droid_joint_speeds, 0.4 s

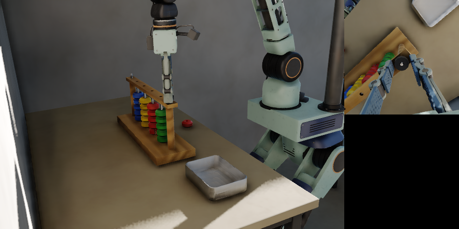R joints -1 17 7 89 -2 74 36, 509 60 209, 0 0 -100, 46 89 0, 38. Torso joints 243. Base. Camera 892 929 484, -39 -86 -34, -90 43 -5

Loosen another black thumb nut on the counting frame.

[-0.24, -0.01, -0.30, 0.00, 0.09, -0.01, 2.02, 0.72, 0.000, 0.000, 0.000, 0.000]
